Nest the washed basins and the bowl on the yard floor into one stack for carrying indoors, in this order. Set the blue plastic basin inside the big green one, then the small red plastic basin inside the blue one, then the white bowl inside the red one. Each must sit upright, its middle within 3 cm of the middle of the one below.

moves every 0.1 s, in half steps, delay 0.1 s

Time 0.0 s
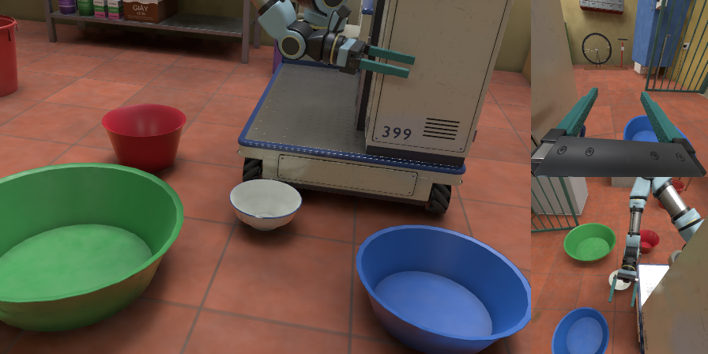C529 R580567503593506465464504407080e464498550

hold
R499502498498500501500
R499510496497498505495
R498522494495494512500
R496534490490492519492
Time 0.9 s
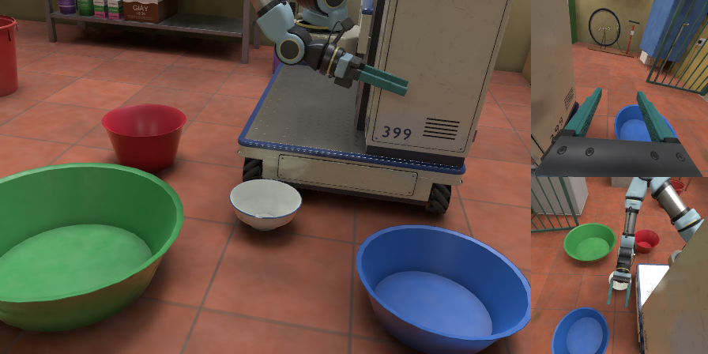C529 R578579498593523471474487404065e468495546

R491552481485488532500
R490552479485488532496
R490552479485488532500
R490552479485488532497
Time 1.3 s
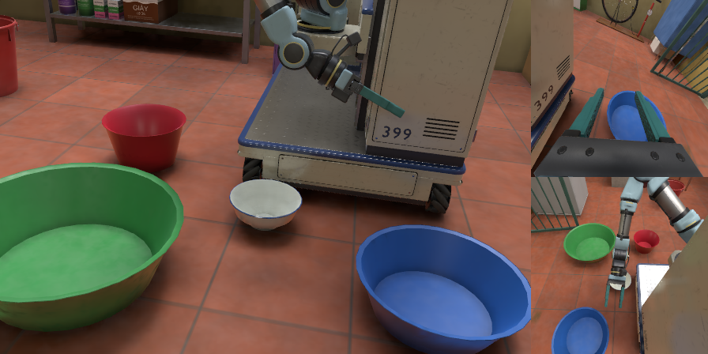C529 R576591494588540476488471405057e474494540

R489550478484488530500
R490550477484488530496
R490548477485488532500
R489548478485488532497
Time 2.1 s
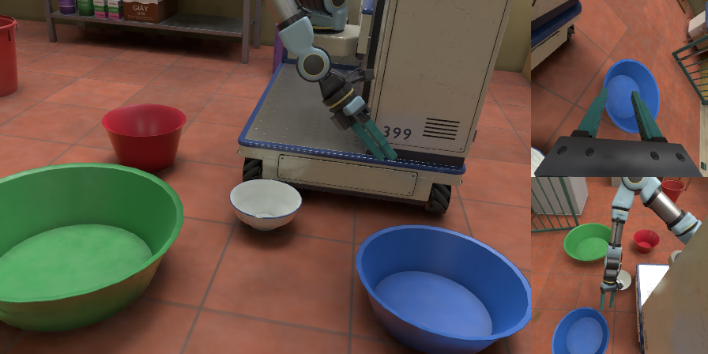C529 R571615483565572477525450417044e480501529

R486556478485488532500e471574482
R488558474484488530496
R487562476484488530500
R487566476484488530500
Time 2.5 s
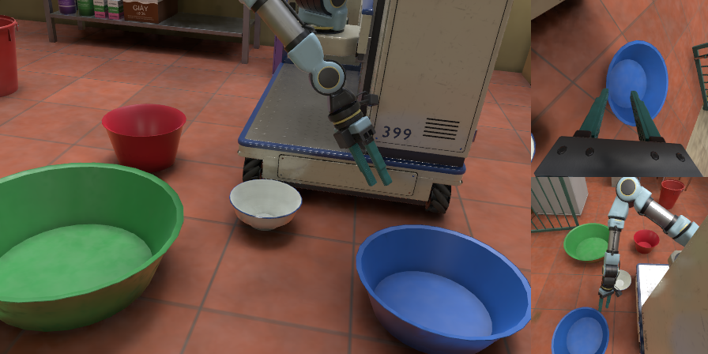C529 R569626479551582474542449425040e476512525

R487566476485490529500
R490564479487490527500
R490552485487492522500e516548476
R495534491492494515500e508538485
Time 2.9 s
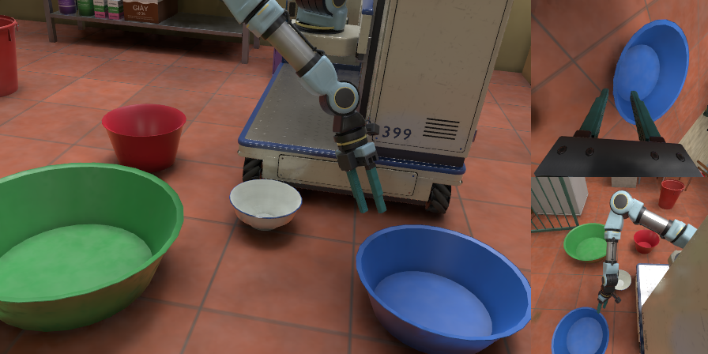C529 R567641474536588468558452434040e480524518

R498518494e506520492
R499506498
R498500501498500501500
hold
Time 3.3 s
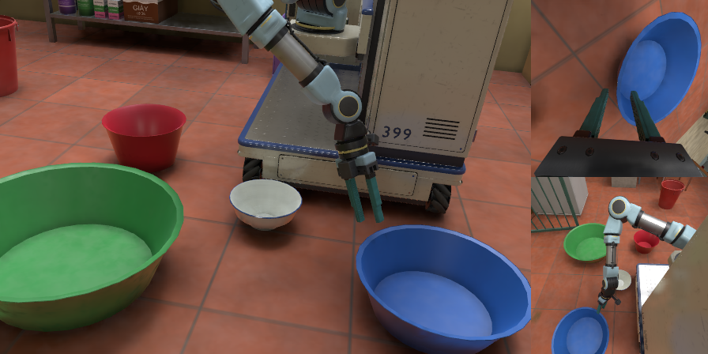C529 R566644473533588467561453436040e481530516

hold
hold
R500498500
hold
R500496500
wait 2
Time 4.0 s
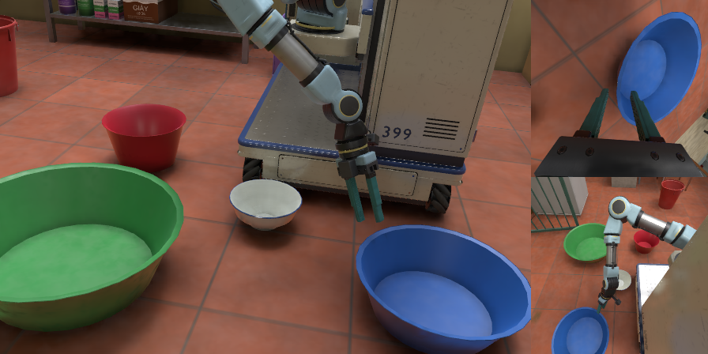C529 R566644473532588466562453437040e481529516

R500500500
R504506499
R509514498
R513530494
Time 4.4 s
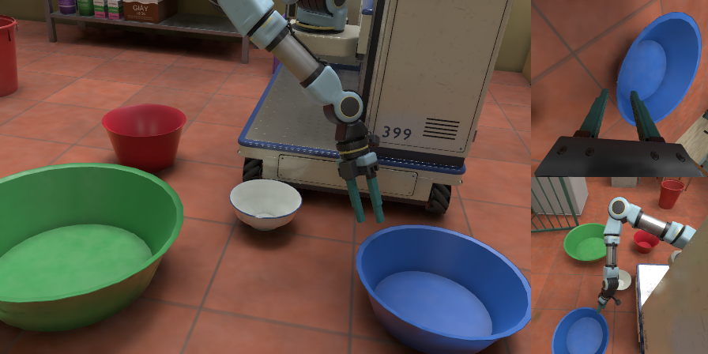C529 R567646473532588466562453437040e481531515

R518542490
R521548487
R519546486
R514534488
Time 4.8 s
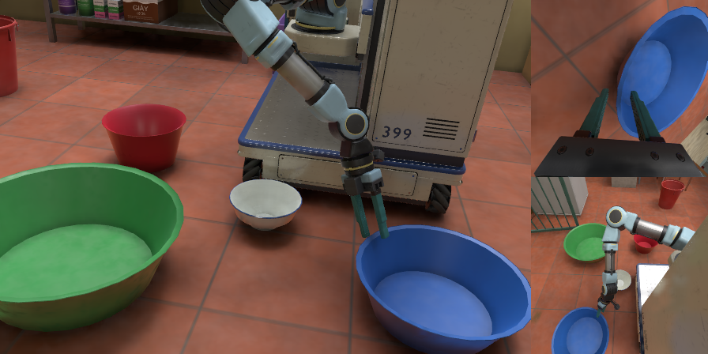C529 R570654471532588466561453436040e484539512

R508518491
R503508495
hold
hold
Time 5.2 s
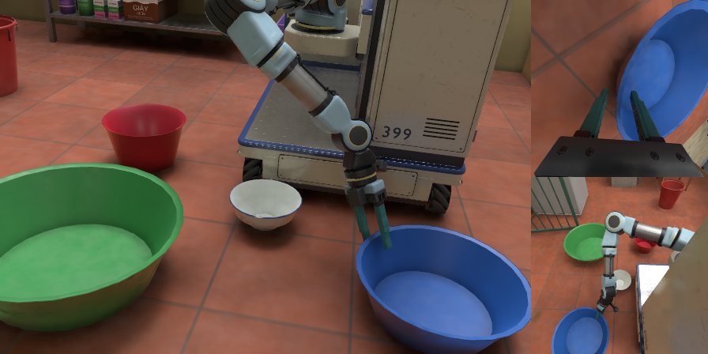C529 R572659469532588466561453436040e486544511

hold
R500498500500500500460
hold
hold
hold
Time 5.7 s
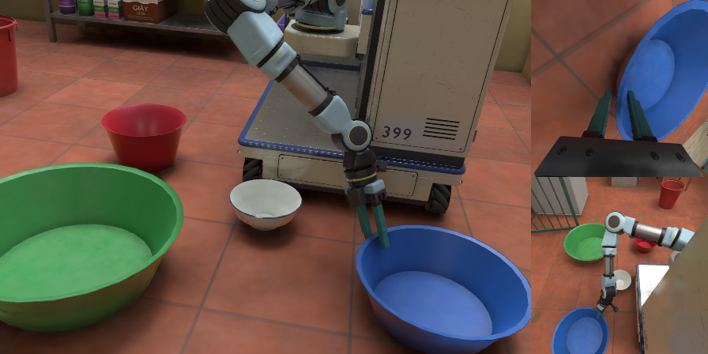C529 R572659469532588466562453437019e486544511

hold
hold
hold
hold
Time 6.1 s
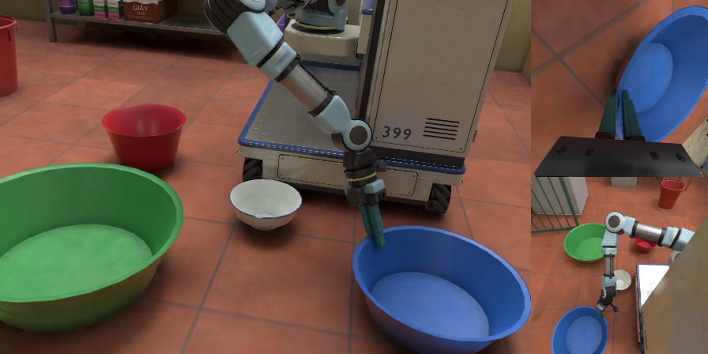C529 R572658469532588466562453437008e486544511

R500492503
R501480502
R490458501500504500500e491466508
R467436502500510500500e470448523
R443424505500516500500e458432537
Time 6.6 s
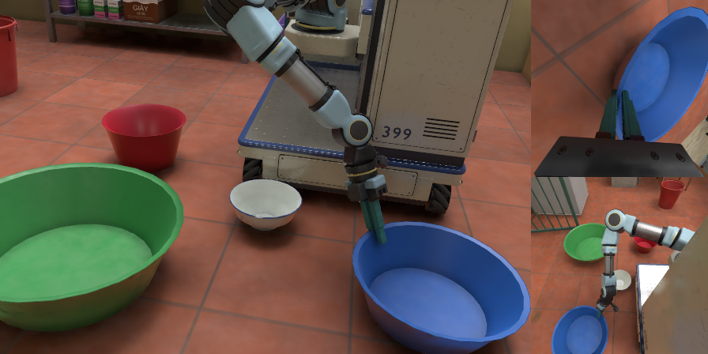C529 R571654469532588465561453436007e485540512

R429420504499520498500e446430550
R416424507499524498500e438440562
R407430509497526500500e440444568
R404438509496528498500
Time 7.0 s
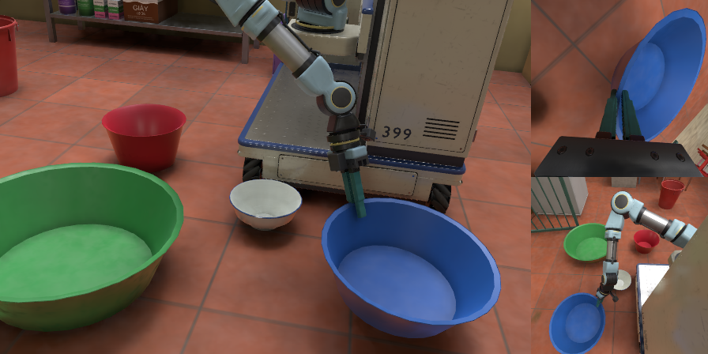C529 R556638471526589462551454427007e475525521

R399444509496528498500
R397448510497528500500
R394452510497528500500e458454579
R394456510497528500500e459462581
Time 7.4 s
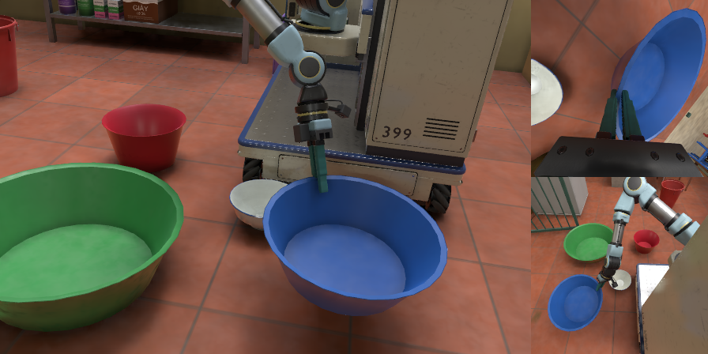C529 R532625473516589457532454418007e463509541

R393460511497528500500
R391460512497530500500
R389462512497530500500
R390464511496530501500e481470570
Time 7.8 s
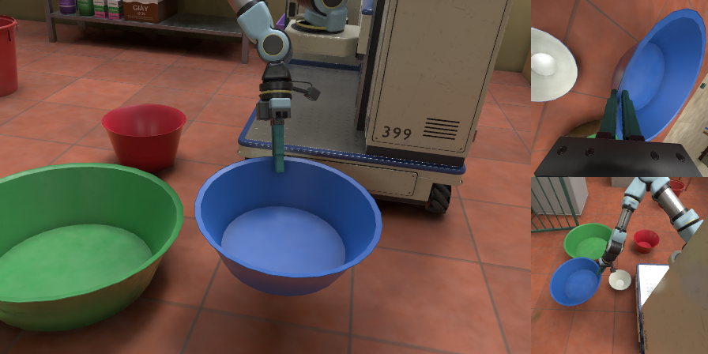C529 R508617476507589454513454412007e459499557

R390468511496530501500e481478567
R389472512496530501500
R387474514496530501500
R386480515496532501500
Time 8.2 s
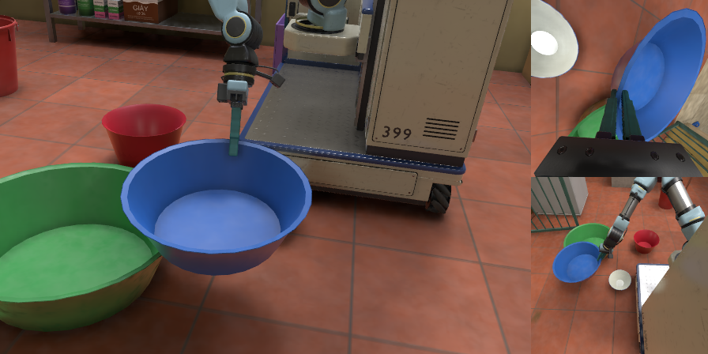C529 R484611479496588453493453412007e458493569

R386486515497534500500e490498543
R386496515497534500500
R386506515497534503500
R388522515497536503500
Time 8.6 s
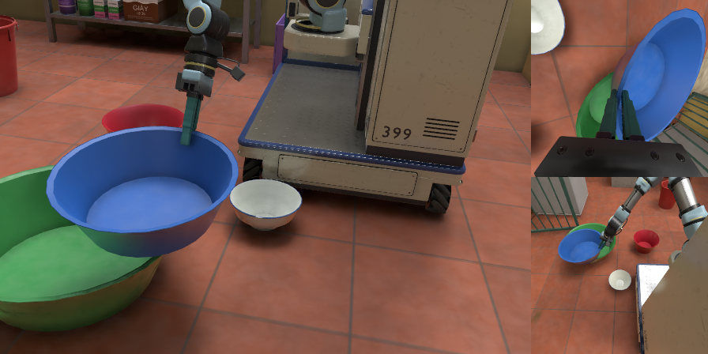C529 R462610482486588455473453416007e456492574

R397540513497536503500e462558514
R411562514497534503500
R430580511497532503500
R450588506497526503500
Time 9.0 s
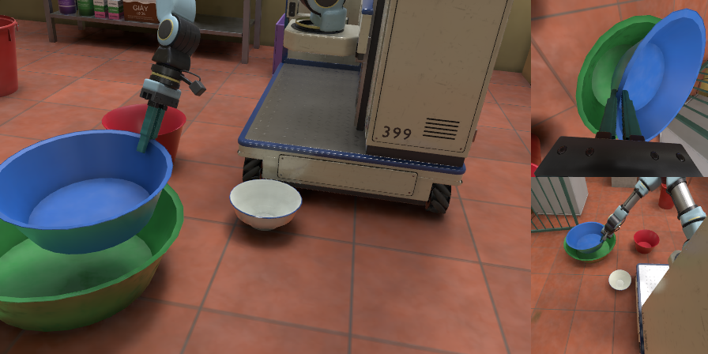C529 R438621485472588461450452428007e448507576

R470590505497520503500
R484576503497514503500e475586495
R496552501498508501500
R500526500
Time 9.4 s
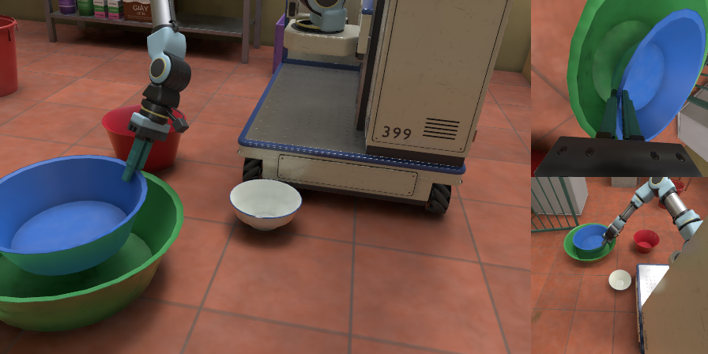C529 R432638486467588465441452436007e444521574

R502508499
R500498500497500503500
hold
R500496500497500503500
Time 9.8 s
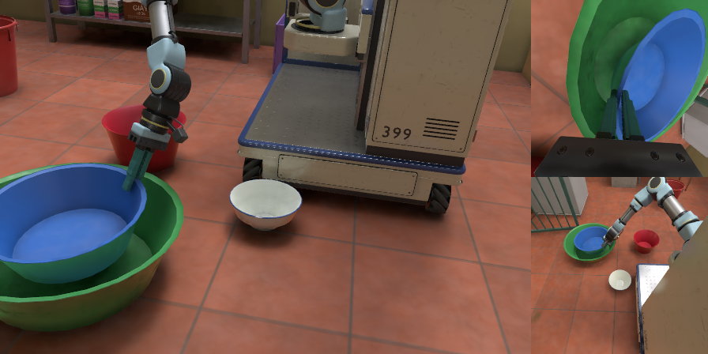C529 R432642487467588465439452437007e443525574

hold
hold
R503504492498500504500
R507516483
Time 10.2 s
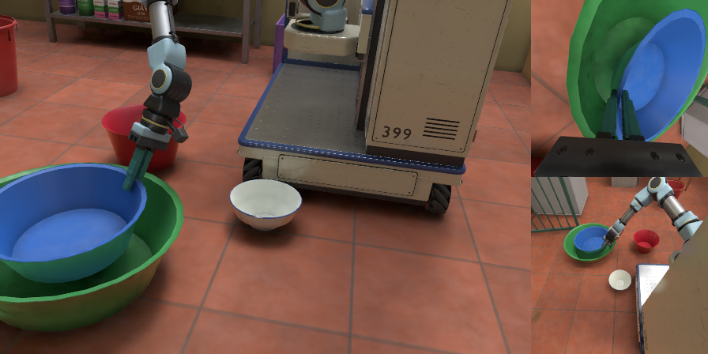C529 R432642487467587465440451437007e443525574

R510534475497500503500
R510544472495500504500
R509544479
R504536489
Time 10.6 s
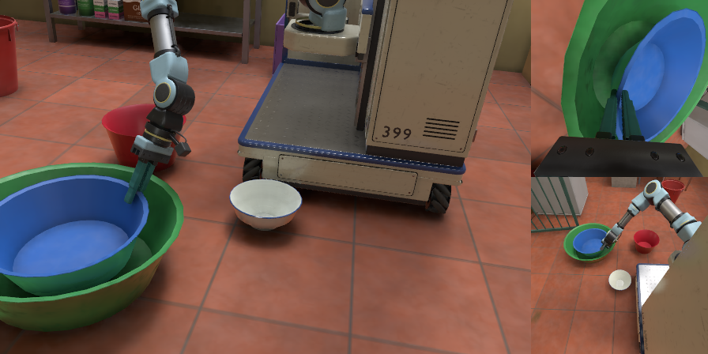C529 R434649482465587464440450438007e443533569

R499528496
R502520499
R501512502
R501504502
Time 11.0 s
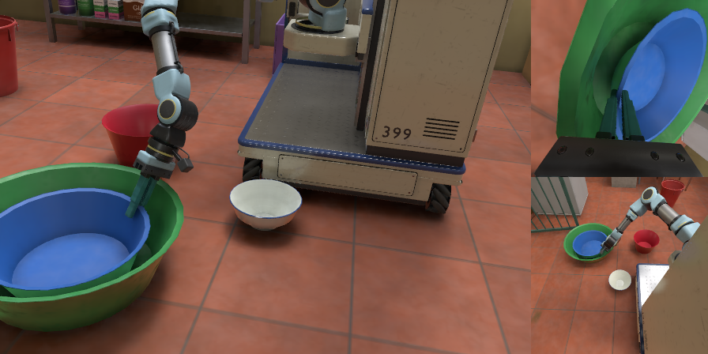C529 R434656480463585462441448439007e442541568

R501500502505500496500
R501500502
hold
R501500502502500499513
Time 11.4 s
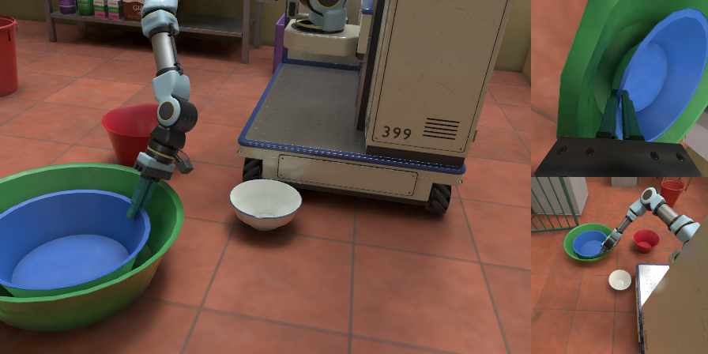C529 R434656480464586463441449438007e442540567

hold
hold
hold
R500496500
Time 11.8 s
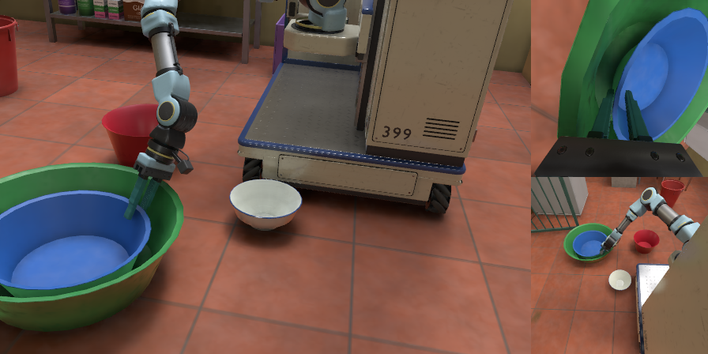C529 R434657480465586464440449438020e442540567

R504486505
R508472509e498480513
R512450516e497460524
R514428522e499440530
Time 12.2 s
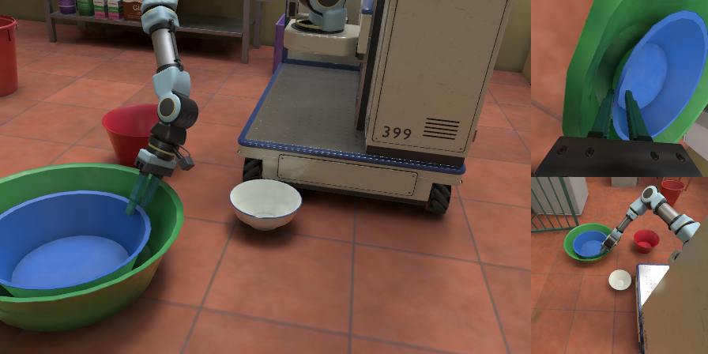C529 R435654481465586464440450438020e442537568

R508414522
R502416517
R499436511
R500460506
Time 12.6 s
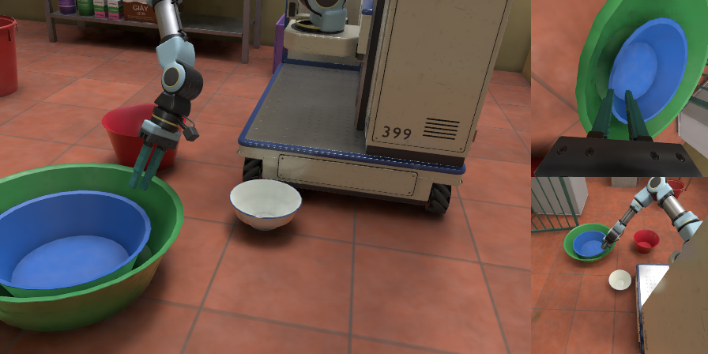C529 R437637486465586464440449438020e443523574

R500480503
hold
hold
hold
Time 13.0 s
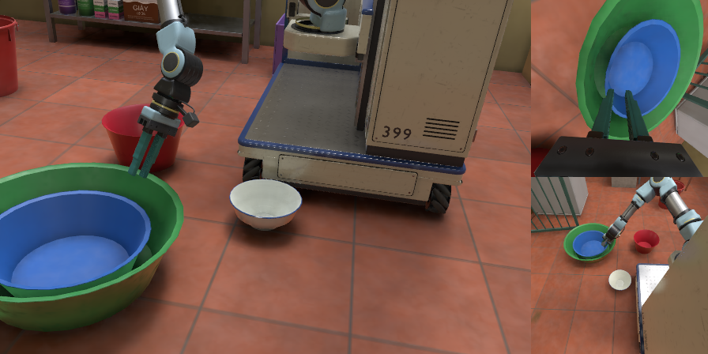C529 R437632487465586464440450437020e444517575

R499498508499504498500
R501498520499508498503
R502500536496518498500
R505500551495526497500e487512543
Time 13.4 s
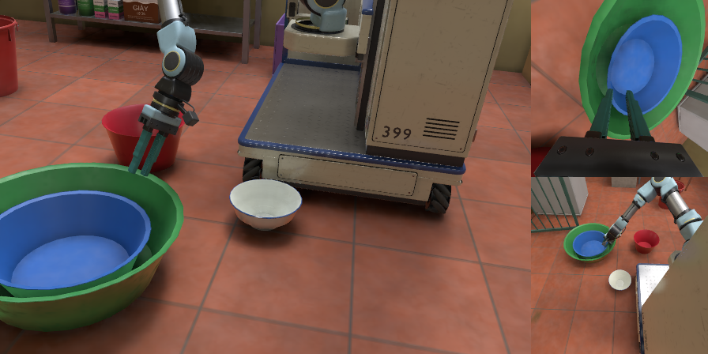C529 R437632491463586465435449443023e444518578

R504500565495532494500e487514552
R505500570493534492505
R508498573492536494500
R506498574493536495500
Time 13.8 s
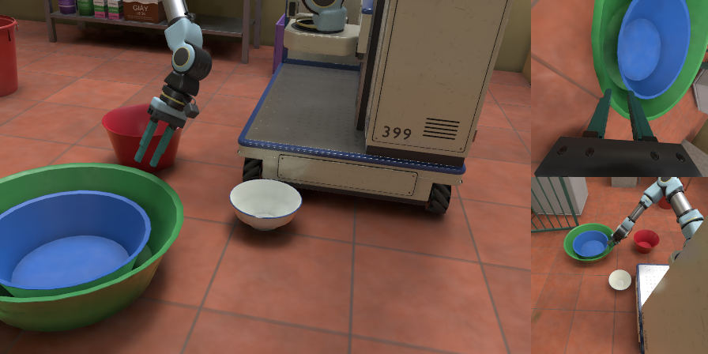C529 R439632506459587470421451463028e441520590

R505496575495536494500e496510556
R506496574495536494505
R508496576492536494500
R506496577492536494500
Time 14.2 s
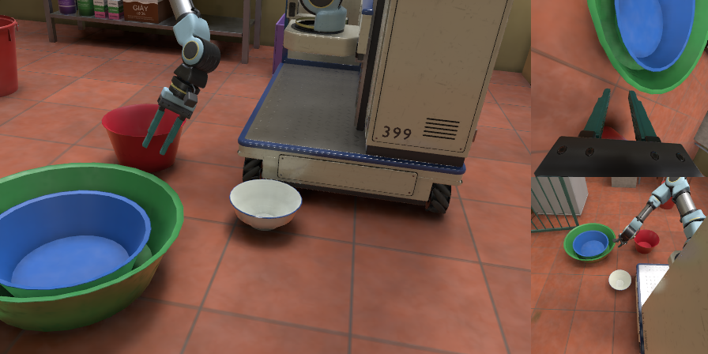C529 R440632520457587477413453485033e441522599

R507496578495536494500
R509496577495536494503e506506561
R508496576495536494500e507510566
R508498576495536494500
